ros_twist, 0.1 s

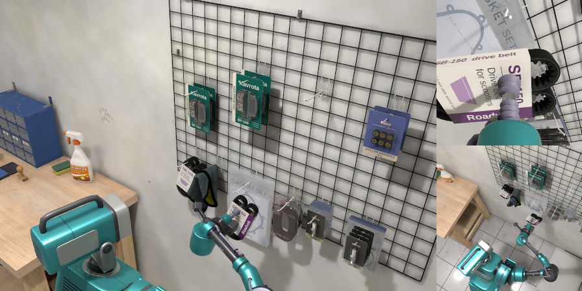R 461 -177 1218, 100 3 -7, 7 -21 97, 0. Camera -406 -743 2042, 70 52 -49, 60 -80 0

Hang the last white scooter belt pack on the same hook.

twist: {linear: {x: 0.000, y: 0.230, z: 0.004}, angular: {x: 0.00, y: 0.00, z: 0.00}}
gripper: {position: 0.000}
